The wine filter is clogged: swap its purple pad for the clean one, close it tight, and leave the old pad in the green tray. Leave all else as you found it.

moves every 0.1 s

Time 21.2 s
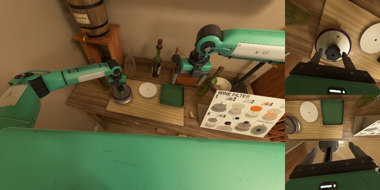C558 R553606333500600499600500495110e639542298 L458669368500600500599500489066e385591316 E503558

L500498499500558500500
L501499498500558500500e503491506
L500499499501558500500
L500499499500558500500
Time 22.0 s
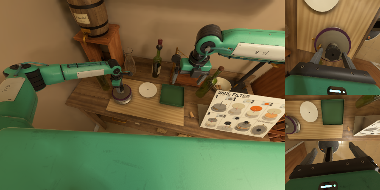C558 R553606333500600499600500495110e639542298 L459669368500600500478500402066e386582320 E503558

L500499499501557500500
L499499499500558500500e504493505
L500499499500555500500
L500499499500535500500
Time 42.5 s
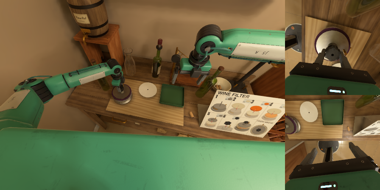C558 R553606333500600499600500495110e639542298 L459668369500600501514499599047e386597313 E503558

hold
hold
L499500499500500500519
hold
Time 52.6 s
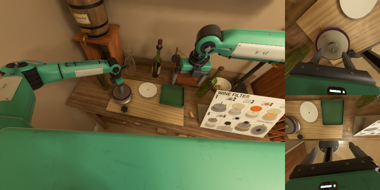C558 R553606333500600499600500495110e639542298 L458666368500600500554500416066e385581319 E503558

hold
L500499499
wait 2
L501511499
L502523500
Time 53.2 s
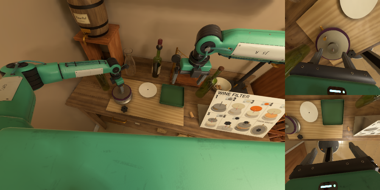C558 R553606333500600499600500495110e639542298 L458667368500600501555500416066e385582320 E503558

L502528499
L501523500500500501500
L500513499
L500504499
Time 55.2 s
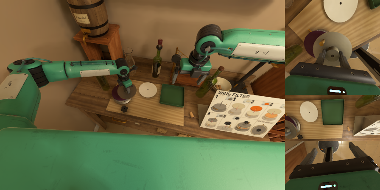C558 R553606333500600499600500495110e639542298 L475659356500600500555500416044e391581324 E503558

L542498466e527508511
L541500466e530509511
L540507467
L536517471
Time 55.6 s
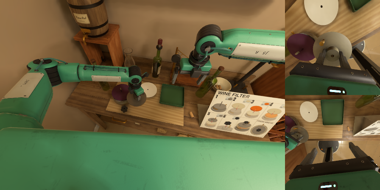C558 R553606333500600499600500495110e639542298 L492660343500600500554500416044e403585328 E503558

L525531479
L514543487
L504549493
L500549497e511524492
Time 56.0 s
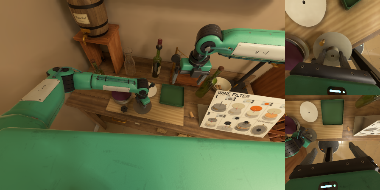C558 R553606333500600499600500495110e638542298 L499677337500600500554500416044e411596326 E503558

L498541499e509518493
L498531500e508514494
L498520500e505510496
L498513499e504508497
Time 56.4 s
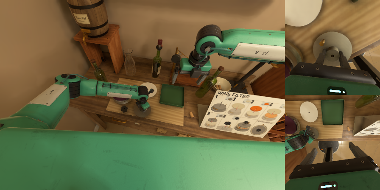C558 R553606333500600499600500495110e638542298 L499692337500600500554500416044e415602324 E503558

L499505499e503503499
L499501499501500500522
L499500499
hold
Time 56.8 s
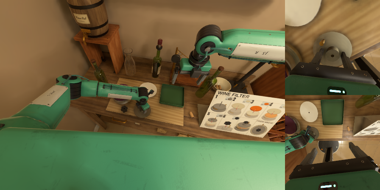C558 R553606333500600499600500495110e638542298 L499694337500600501554501416066e415603324 E503558

hold
hold
hold
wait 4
R489507505501505500490 L498484499
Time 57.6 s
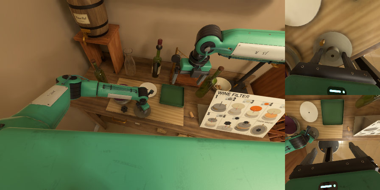C558 R552606333500600500600500494110e638542298 L499694337500600500554500416066e415603324 E503558

R479517511501510500500 L496469500
R469525516500514500500 L483461501501502498500
R464528520500516500500 L468463500502504496500
R462530521500517500500 L457466500503505495500e449474492
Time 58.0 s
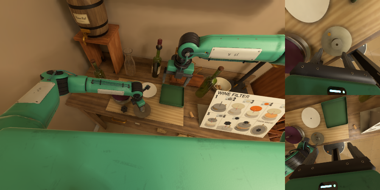C558 R540617341500600500596500474100e628547308 L491678337504600503551500414066e404596324 E503558

R462530520500518500500 L454469499503505494534e447473487
R464530519501518500500 L453471499503505494500
R464530520501518501500e463516524 L453473501503505494500
R464530521501518501500 L453477507503506494500
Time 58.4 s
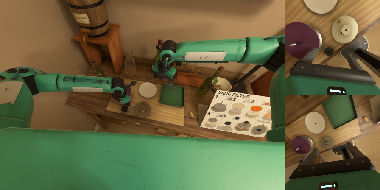C558 R525630350500600499586500450100e613553320 L472666338513599507545500411100e382585316 E503558

R464530521501518500500 L452484513503506494500
R465531521500517500500 L452493521503506494500
R465531521501517501500 L454501526502505495500e472485476
R465530521501518501500 L457506530502505495500e481489482
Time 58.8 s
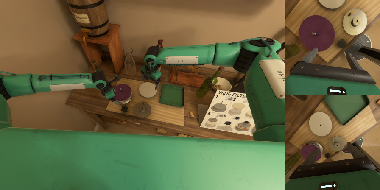C558 R510643359500600499571500430100e597562327 L453665347522597509537500407100e366577304 E503558

R466530521501518500500 L460509532502505495500e486494485
R466531521501518500500 L464513532502504495500e492500490
R465530521501518500500 L470517530502504495500e499505497
R465530521501517501500 L488521521502503497500
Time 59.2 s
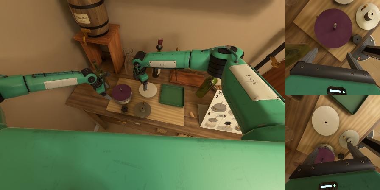C558 R495656368501600499550499414100e579572330 L439671360530595509531499405100e362576299 E503558

R466530521501517501500 L504521511
R468532517501516500500 L510513503
R470533512501513500500
R475529504501507500500
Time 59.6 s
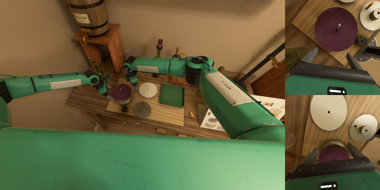C558 R481670374500600499532499405100e558582328 L441676362530595510531500405100e364580301 E503558

R483522498501503501500
R492512497
L502499499
hold
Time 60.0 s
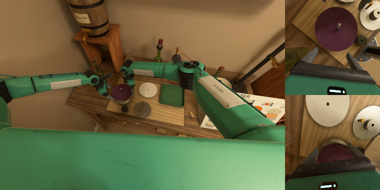C558 R478675374500600500530500405100e552586327 L441676362530595510531500405100e365580301 E503558

hold
hold
hold
hold
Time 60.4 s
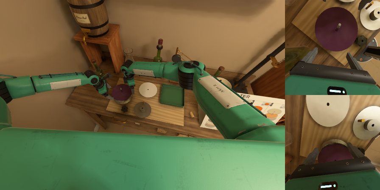C558 R478675374500600500531500405100e552586327 L441676362530595510531500405100e365580301 E503558

hold
L503498499
hold
hold
hold
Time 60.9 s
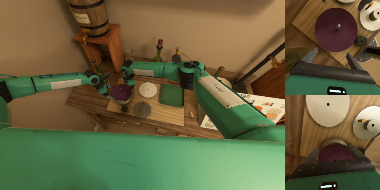C558 R478675374500600500531500405100e552586327 L441676362530595510531500405100e365580301 E503558

R501506499 L504505498
R500513499 L507511498
R499515499 L507513498
R498512498 L505511500
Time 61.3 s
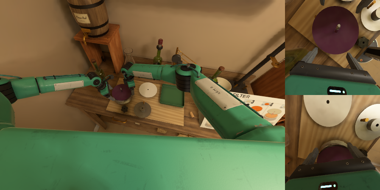C558 R477680374500600500531500405100e550589326 L443680362530595510531500405100e367582302 E503558

R498507497 L504507500
R497503497 L504503500
R495500497 L506500500
R494498496 L508498500
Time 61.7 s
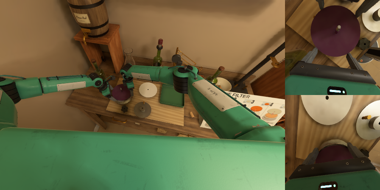C558 R475682374500600500530500405100e547590325 L444682363530595510531500405100e368584303 E503558

R496490497 L507490500
R497481497 L506480501
R497474497 L506473501e497488502
R497472497 L506472500e497487502
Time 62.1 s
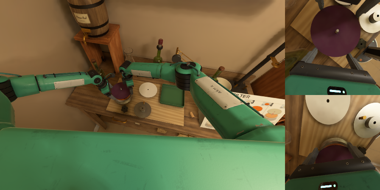C558 R475675374501600500530500405101e549587326 L445675363529595510531500405100e367581303 E503558

R497471497 L506471500
R497472497 L506472500
R497477497 L506476500
R497482497 L506481500
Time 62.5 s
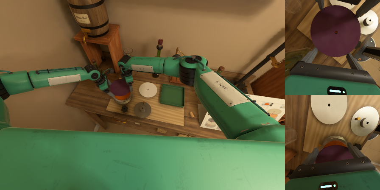C558 R475665374501600500530500405101e552581328 L445666363529595510531500405100e365576302 E503558

R497489496 L506488499
hold
L505498499
hold
hold
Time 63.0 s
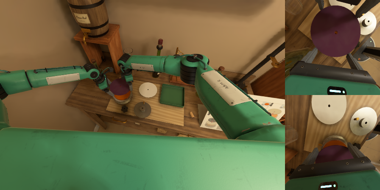C558 R475663374501600500530500405101e553580329 L445664363529595510531500405100e364575302 E503558

R509496495500501501500 L516497499500502499500
R523495492500503501500 L529495499500504499500
R537494491500505502500 L543493499500505499500
R545494489499506502500 L551493498500507499500e526505525
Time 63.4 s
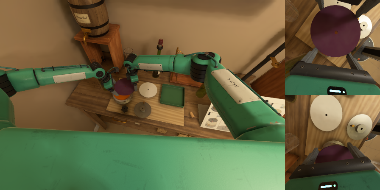C558 R487662372501600501525500403101e563578330 L456663363529595508526500403100e369577306 E503558

R550496489499507501500 L556495499501507498500e531504528
R551499489500507501500 L557499499501508498500
R550503489500508501500 L556503499500508499500
R549507489499508501500 L556506499500508499500
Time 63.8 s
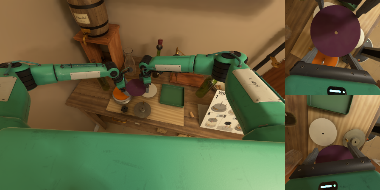C558 R508663368501600501515500401101e584576328 L476664363530595505515500401100e381579317 E503558

R549510490499507501500 L556509500500508499500
R549512491500507501500 L557511500500508498500
R549513490500507501500 L557512499501508498500e548513520
R549513490500507501500 L557512499501508499500
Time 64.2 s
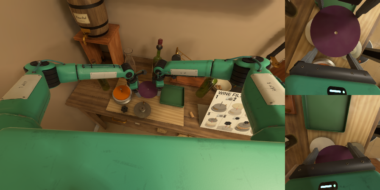C558 R530668366501600500504500400101e602576322 L497669364531595501505500400100e398585325 E503558

R548512491500507501500 L556511500501508499500
R548512492499507501500 L556511500500508499500
R547513493499507501500e529501482 L556512501500507498500
R547514494500507501500 L555513502501507498500
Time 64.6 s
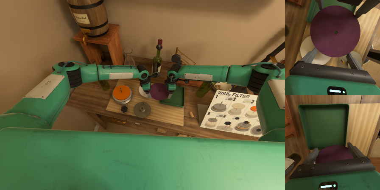C558 R551674364501600500494500400101e616577314 L518675365530595497494499400100e419590330 E503558

R546515497500508501500 L554515504501508498500
R545516498500508501500 L554516505501508499500e562514498
R542516500500507501500 L551515505501507499500e563512495
R538514500500506501500 L546513505501506499500e559511491
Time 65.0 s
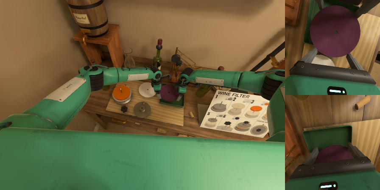C558 R570681364501600500484500401101e626579306 L537682369530595494484499401101e442596330 E503558

R528510501500505501500 L536510503501505498500e549510490
R518507500500504501500 L525507501500503498500
R507502500 L514503499
L506500498501501499500
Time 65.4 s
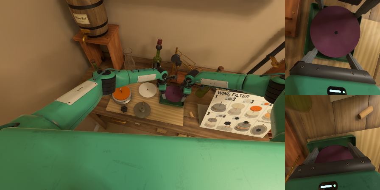C558 R578685364500600500479500402101e629580303 L546685370530595493480499402100e456598327 E503558

R496498500
hold
hold
hold
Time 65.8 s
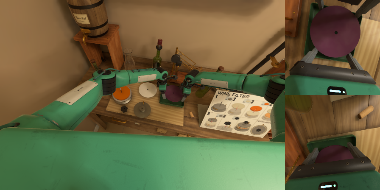C558 R578685364500600500479500402101e629580303 L546685371530595494480500402100e456598327 E503558

R496504503 L502505500
R495510506 L502511503
R495514505 L502515502
R496514503 L502515500
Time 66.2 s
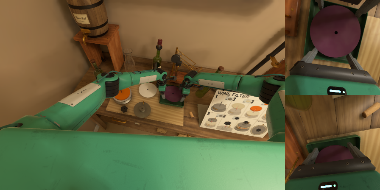C558 R578690366500600500479500402101e627582304 L546690373530595494480500402100e460601325 E503558

R496514500 L502514497
R496512499 L501512496
R499506499 L499506496
R502501498500500500509 L497501498500500499510
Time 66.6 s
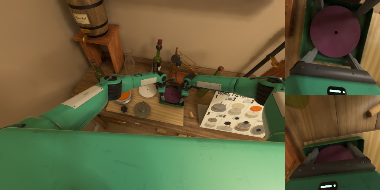C558 R578694366500600500479500402101e625586305 L546695372530595494480500402100e463604323 E503558

L496499498
R501499499
R500499499
hold
hold
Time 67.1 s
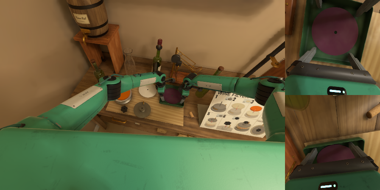C558 R579694366500600500479500402110e625585304 L545695372531595494480500402110e462604323 E503558

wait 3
L498499499
R498499499 L497499499
L496499499
hold
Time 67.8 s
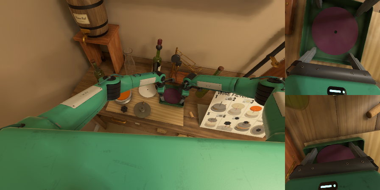C558 R578694366500600500479500402110e625586305 L545695373531595494480500402110e461604323 E503558

hold
hold
R498482499 L498483499
R495466498500501500500 L495470501500501500500
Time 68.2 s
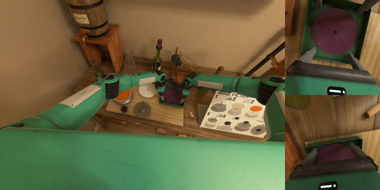C558 R578690366500600500479500402110e625584304 L544691373531595494480500402110e459603324 E503558

R483457495501503501500 L479469508501504502500e479482515
R468459489501506502500e504482503 L462480513501507504500e477484513
R459460486501508503500e500484506 L451488519501509505500e476487509
R455463487500509503490e495488508 L448493520501510505490
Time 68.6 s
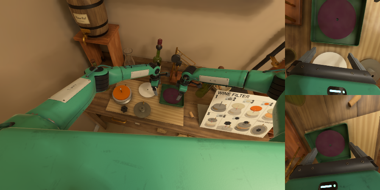C558 R565673362497600501470501404110e629576305 L529683379525597493470500405108e448596330 E503558

R452468490500509503500e489493512 L447496520501510505500
R449474496501509504500e482498516 L448496520502509505500
R448488506501510504500e472506521 L448496521502509505500
R448500517502511503500e464511524 L448496521502510505500
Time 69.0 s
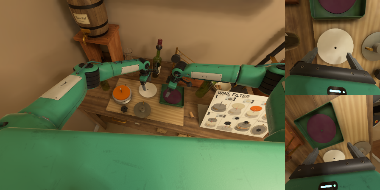C558 R545665362492600503457500410100e623574310 L508682388517598492457500410100e438593332 E503558

R450512524502510503500e458517524 L449500520503510505500
R456520526502509503500e457520520 L454505517503509505500
R469533519501506502500 L475513507502506503500
R483544510501503501500 L497518496
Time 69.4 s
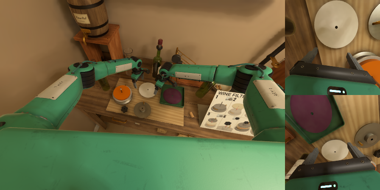C558 R530676371490599505447499415100e607582318 L494686393511599493447500415100e434592331 E503558

R495544503 L507513493
R501534500
R502518499
R500506498
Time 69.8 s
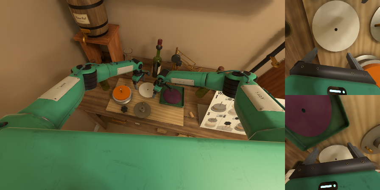C558 R528688372490599506447500415100e600591318 L495689393511599494447500415100e435595331 E503558

hold
hold
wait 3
R500499499
R501499499 L501499498
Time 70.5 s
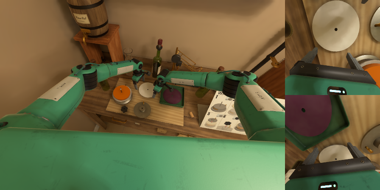C558 R528688372490599506447500415100e601591318 L495689393511599494447500415100e435594331 E503558

hold
hold
hold
R497507499 L500505499
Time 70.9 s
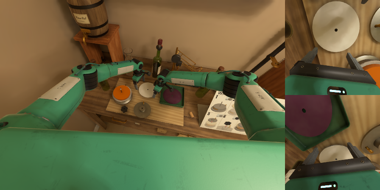C558 R529688372490599506447500415100e601591318 L495689393511599494447500415100e436595331 E503558

R494515500 L500512499
R494517500 L501514498
R496513500 L502512498
R497507500 L503507497
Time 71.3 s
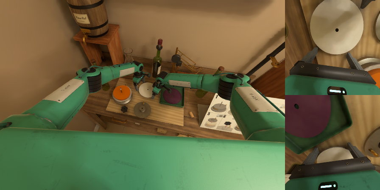C558 R527695373490599506447500415100e597595317 L496694393511599493447500415100e440598329 E503558

R496503501 L503503496
R494500502 L504500495500500501500
R493497502 L505497494
R495487501 L504486495
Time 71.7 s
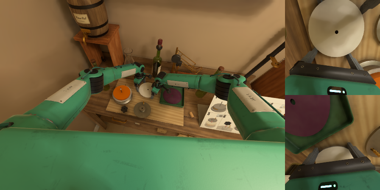C558 R525696374490599506447500415100e595595318 L497695392509599493447499415100e442599329 E503558

R496475499 L504475495
R495467498 L504467495
R495465497 L503466494e486482508
R495468497 L503469494e488483507
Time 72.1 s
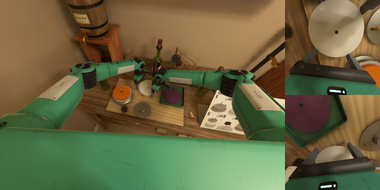C558 R525685373491599506447500415100e599589319 L497684391509599494447499415100e434592332 E503558

R495474498 L504475495e493488504
R496484499 L504485495e498495501
Le503499500
hold
